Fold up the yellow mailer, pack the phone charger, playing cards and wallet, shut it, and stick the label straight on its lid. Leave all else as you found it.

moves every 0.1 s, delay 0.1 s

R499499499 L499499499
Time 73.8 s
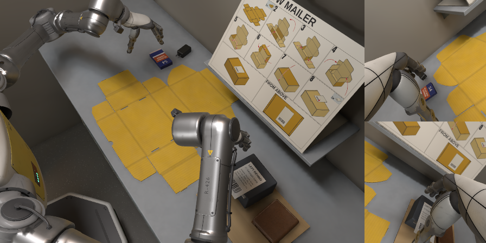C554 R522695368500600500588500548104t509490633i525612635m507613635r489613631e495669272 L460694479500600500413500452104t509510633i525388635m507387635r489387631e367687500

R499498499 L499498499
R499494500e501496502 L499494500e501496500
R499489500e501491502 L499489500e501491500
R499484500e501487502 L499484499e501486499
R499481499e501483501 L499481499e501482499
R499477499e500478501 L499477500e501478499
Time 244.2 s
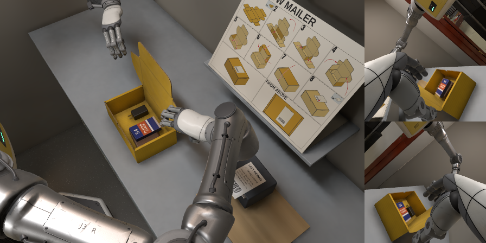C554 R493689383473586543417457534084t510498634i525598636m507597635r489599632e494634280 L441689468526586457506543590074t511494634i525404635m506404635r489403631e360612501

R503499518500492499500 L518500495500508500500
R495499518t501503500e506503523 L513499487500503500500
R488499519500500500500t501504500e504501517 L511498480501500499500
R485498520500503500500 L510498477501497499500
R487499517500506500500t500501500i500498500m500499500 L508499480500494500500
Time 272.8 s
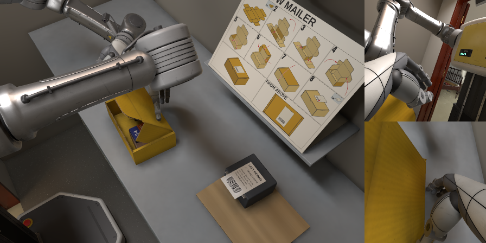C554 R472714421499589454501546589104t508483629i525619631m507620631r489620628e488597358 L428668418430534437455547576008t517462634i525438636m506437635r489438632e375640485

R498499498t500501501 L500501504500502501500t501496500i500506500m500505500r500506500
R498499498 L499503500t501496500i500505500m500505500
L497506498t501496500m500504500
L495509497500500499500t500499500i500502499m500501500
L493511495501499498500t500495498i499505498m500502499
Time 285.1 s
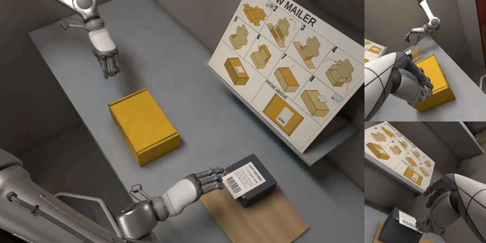C554 R514706345574556538553417519046t514525634i525599635m506575635r489576632e482634270 L429696446502598480441518579000t518455633i525445635m507445635r489445631e339623501

R504504493i500489500
Ri500489500
Ri500489500
Ri500490500
R499500499m500499500
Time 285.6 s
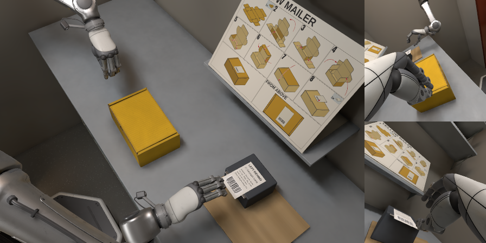C554 R516707343576553537551415517036t515526634i525582635m506576635r489576631e482636270 L429697446502598480441518579000t518455633i525445635m507445635r489445631e339624501

Rt501507498i500499499m500498499
Rt500500499i500499500m500499500
Rt500499500i500496500m500501500 L498499500
R499499500500500499500t500501500i500498500m500499500
Rt500508498i500496499m500498499
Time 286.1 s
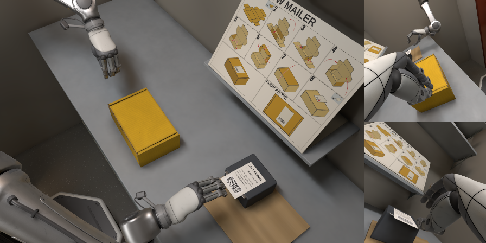C554 R516707343576553537550415517032t515528634i525576635m506575635r489576631e482636270 L429696447502598480441518579000t518455633i525445635m507445635r489445631e338623501

Rt500498500i500499500m500501500
hold
R500502500i500500501m500502501
R502509502
R505515505
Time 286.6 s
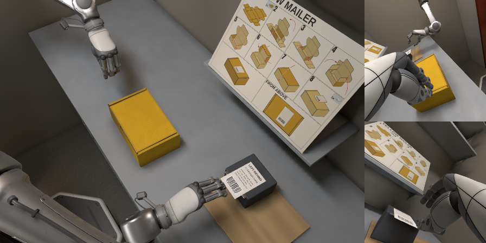C554 R516709343577552537550415517033t515526634i525575636m506576636r489576631e481637271 L429696447502598480441518579000t518455633i525445635m507445635r489445631e338623501

R508518506
R511516507
R513510507
R515506509e504503512
R517503510e505501513
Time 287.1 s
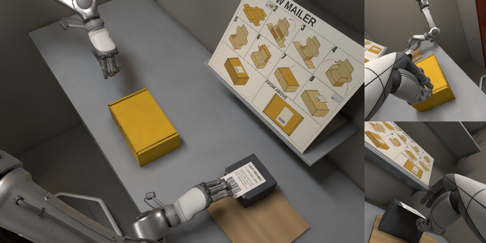C554 R523717348577552537550415517033t515526634i525575636m506576636r489576631e481643276 L429696447502598480441518579000t518455633i525445635m507445635r489445631e338623501

R516502510e504501511
R513501507
R508500504
R503499502
hold
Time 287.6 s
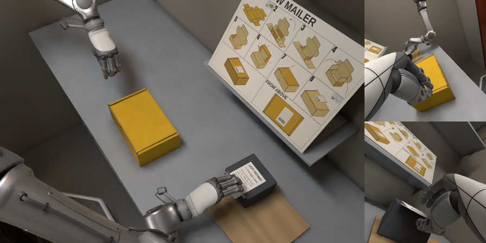C554 R529718351577552537550415517033t515526634i525575636m506576636r489576631e482643280 L429696447502598480441518579000t518455633i525445635m507445635r489445631e338623501

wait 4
R498499500
hold
hold
hold
Rt500501501i500496500m500497500r500497500
Rt501504501i500494500m500494500r500495500
Ri500494500r500495500
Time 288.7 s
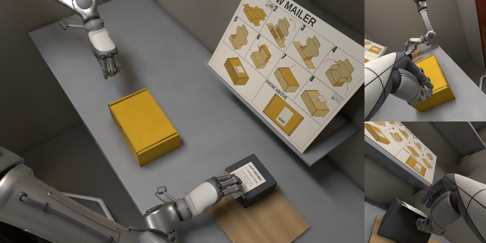C554 R529718351577552537550415517031t515526634i525573636m506574636r489575632e482643280 L429696447502598480441518579000t518455633i525445635m507445635r489445631e338623501

Rt501506500i500494500m500494500r500494500
Rt501505500i500494500m500494500r500495500
Rt501505500i500494500m500494500r500494500
Rt501505500i500494500m500494500r500494500
Rt501505500i500494500m500494500r500494500
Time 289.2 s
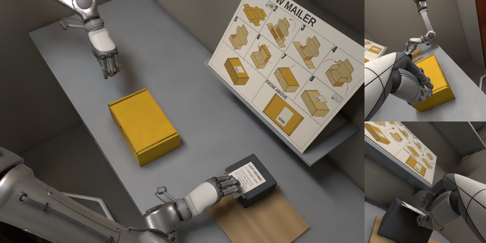C554 R529718351577552537550415517014t516534635i525564636m506564636r489566632e482643280 L429696447502598480441518579000t518455633i525445635m507445635r489445631e338623501

Rt501505500i500494500m500494500r500494500
Rt501505500i500494500m500494500r500494500
Rt501505500m500495500r500494500
Rt501505500i500497499m500498499
Rt501506498i499495498m500497498r500495499
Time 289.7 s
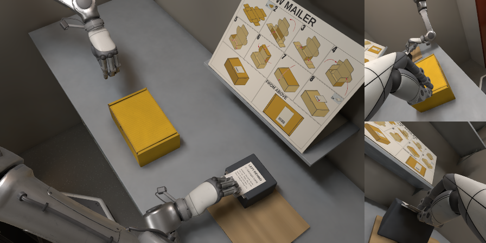C554 R529718351577552537550415517001t517540635i525556636m507557637r489557632e482643280 L429696447502598480441518579000t518455633i525445635m507445635r489445631e338623501

Rt501512495i498493497m500495497r500497499
Rt502518493i498490496m499494497r500496498
Rt502518493
Rt502518493
Rt502518494
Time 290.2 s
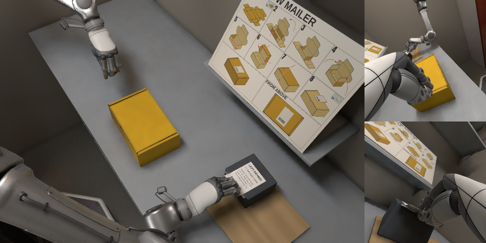C554 R529718351577552537550415517000t517541634i526554635m506556635r489556632e482643280 L429696447502598480441518579000t518455633i525445635m507445635r489445631e338623501

Rt501517494
Rt501517494
Rt501516494
Rt501516494
Rt501516494
Rt501516494
Rt501516494
Rt501516494
R499497500t501516494
R499494500t501516494
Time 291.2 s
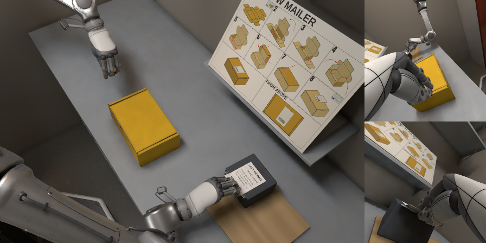C554 R529717351577552537550415517000t517542634i526554635m506556635r489556632e482643280 L429696447502598480441518579000t518455633i525445635m507445635r489445631e338623501

R499490499t501516494r500496498
R499487499t501516494
R499486499500500499500t501516494m500494498r500498499
R499485500501500496500t500515494
R500483500503500493500t500515494m500494497e502498503
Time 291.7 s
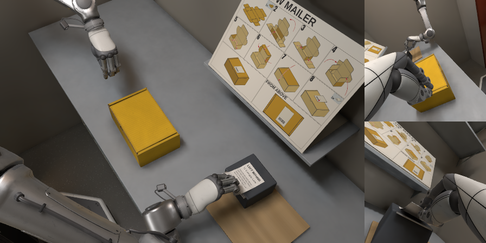C554 R529711351578551537548414517000t517543634i526554635m506556636r489552630e483640278 L429696447502598480441518579000t518455633i525445635m507445635r489445631e338623501

R500482500503500492500t500515495r500501500
R499479499503500492500t500515495
R496475496503500492500t500515494m500495497
R495474494502500493500t500515494e496497487
R495478495502500494500t500515494
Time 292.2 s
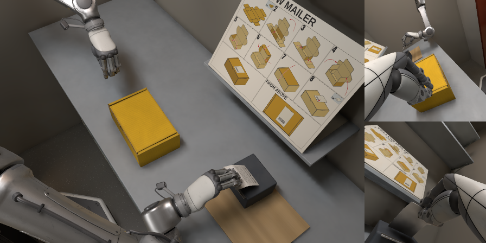C554 R528699350584538539536408512000t517543634i526554635m507556635r489553630e483637275 L429697447502598480441518579000t518455633i525445635m507445635r489445631e338623501

R496485495502500496500t500514494
R498492498t500514494
R500497499500500499500t500514494
Rt500515495
R499499500t500515495
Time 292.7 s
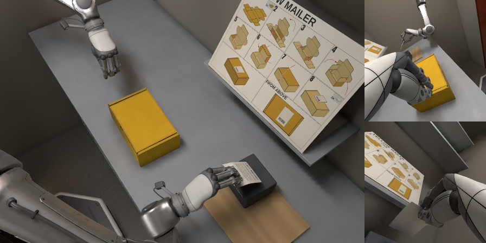C554 R528695349585534540533406511000t517543633i526554635m507556635r489553630e483636272 L429697447502598480441518579000t518455633i525445635m507445635r489445631e338623501

R495499502t500515495
R489497505t500514494e496507499
R481495510501500499500t500514494e494510498
R474494514t499514494e495511501
R469493518t499514495e492516501
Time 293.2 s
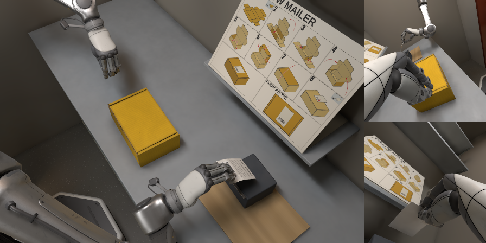C554 R521694353585533540532406510000t517543633i526554635m507556635r489553630e481640272 L429696446502598480441518579000t518455633i525445635m507445635r489445631e338623501

R465493521501499499500t499514495e491519503
R463493523t499514495e488524504
R461493525501499498500t499515495e487526507
R460493526t499515495e484529508
R460494526501499498500t499514495e482531509
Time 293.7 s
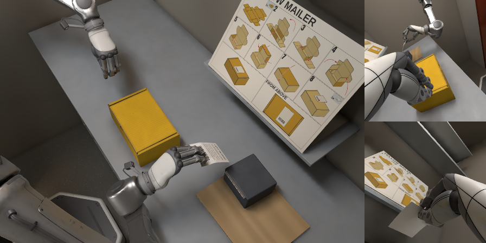C554 R501690366586532541531405510000t517543634i526554635m507556635r489553630e474653274 L429696447502598480441518579000t518455633i525445635m507445635r489445631e338623501

R462496526t499514494e480532511
R465497525501499499500t499514494e482528515
R467499526501499499500t499514494e480528516
R467502527t499514495e479529520
R467504528501499499500t499514495
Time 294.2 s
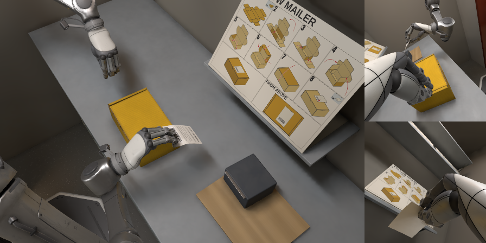C554 R482690380586530541529405509000t517543633i526554635m507556635r489553630e462669282 L429697447502598480441518579000t518455633i525445635m507445635r489445631e339623501

R466505531t499514495
R464507533501499499500t499514495e474527529
R464508533501499499500t499514495e470527529
R466508531501499499500t499514495
R469509529t499514495
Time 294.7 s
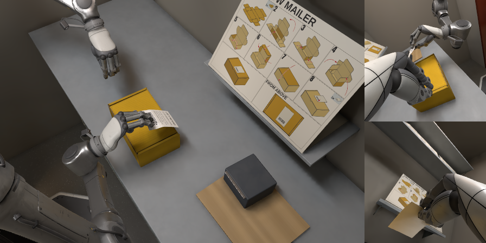C554 R463694398586527542527404508000t517543633i526554635m507556635r489553630e449683298 L429697447502598480441518579000t518455633i525445635m507445635r489445631e339623501

R472508527500498499500t499514495
R476507523t499514495
R480506518t499514495
R486504512t499514495
R492502507501500500500t499514495
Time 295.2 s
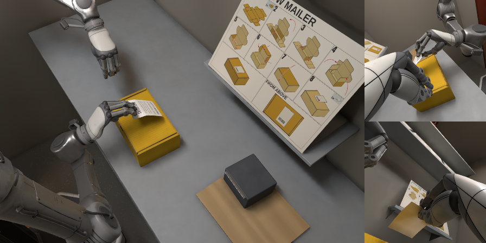C554 R451697410586526544525404508000t517543634i526554635m507556635r489553630e439688310 L429697447502598480441518579000t518455633i525445635m507445635r489445631e339623501

Rt499514495
Rt499514495
R500499498t499514495
Rt499514495
Rt499514495
Rt499514495
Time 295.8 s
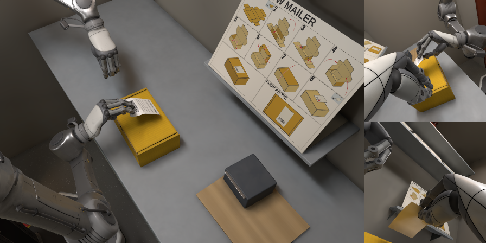C554 R451698411586526544525404507000t517543634i526554635m507556635r489553630e439689311 L429697447502598480441518579000t518455633i525445635m507445635r489445631e339623501

R500500498t499514495
Rt499514495e505498501
Rt499514495m499494497
Rt498514495
Rt498514495
Rt498514495m500494497 L501499498
R500503499t498514495 L509500495501500501500
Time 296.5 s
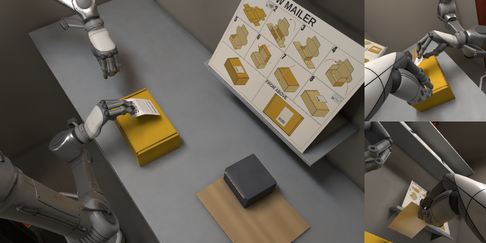C554 R451698410586526544525404507000t517543634i526554635m506556635r489553630e439688311 L429697447502598480441518579000t518455633i525445635m507445635r489445631e339624501

R500508499t498514495 L520502490502500503500
R501512498500499501500t498514495 L531503485503500504500
R501514498t498514495 L538505480503500505500
R500515498t498514495 L540505477503500505500
R498513499501500500500t498514495 L538506475504500505500
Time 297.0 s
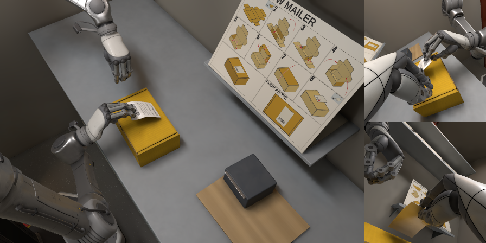C554 R451704410586527544526404507000t517543634i526554635m507556635r489553630e437689312 L443699440495598483441511580000t518455633i525445635m507445635r489445631e360624497

R497512498t498514495 L530507474504500504500
R496512497500500500500t498514495 L522507472503500502500
R495512497t498514495 L518508471503501501500
R495510497t498514495 L517510470503501501500
R497508498t498514495 L514512472503502501500
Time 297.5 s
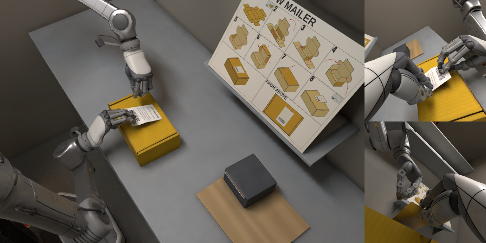C554 R449711410586526545526404507000t517543634i526554635m507556635r489553630e433691313 L457704426489599488441503581000t518455633i525445635m507445635r489445631e381625489

R499505498t498514495 L512512476502502501500
Rt498514495 L507512483
Rt498514495 L503512490
Rt498514495 L500513495501500499500
Rt498514495 L499514497
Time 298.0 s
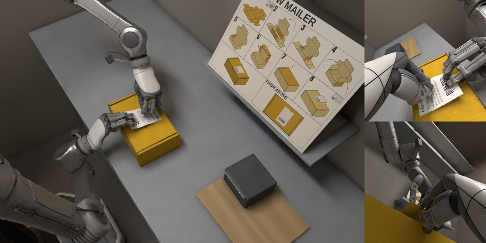C554 R449713409586526544526404507000t517543634i526554635m507556635r489553630e433691313 L462711417487599491443500582000t518455633i525445635m507445635r489445631e388629482

R500500501t498514495 L499515497
R502500501t498514495 L498514497
R502499501t498514495 L498511498
R501499500t498515495 L498511499t501492498i499505499m500501500
Rt498516494 Lt501486495i498508497m500503499
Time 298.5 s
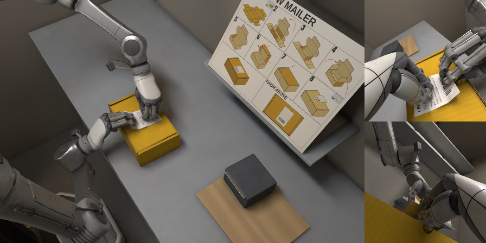C554 R450713410586526544526404507000t517542634i526554635m506556635r489554630e433691313 L462716416488599491443500582000t518456634i525446635m507446634r489445631e388633481

Rt498516494 L497511499t502483494i498509496m499503499
Rt498516494 Lt502483494
R501498500t498516494 Lt501484494
R500500500500500500500t498516494m500495497 Lt501484494m500502499
Rt498516494 Lt501485494
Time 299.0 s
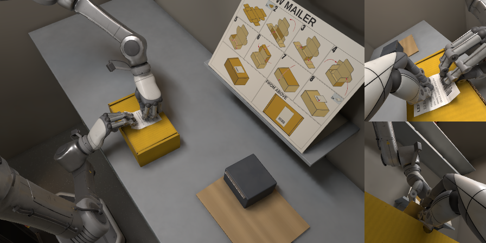C554 R450713410586527544526404507000t517542634i526554635m507556635r489554630e433691313 L462716416488599491443500582000t518455633i526447635m506447634r489446631e388633481

Rt498516494 Lt501485494
Rt498516495 Lt501485494
Rt498515495 Lt501485495i497508497
R501498500t499507498i499496499m500498499 Lt501485495
R501497500t500500499i500501500m500501500r500500499 Lt501485494
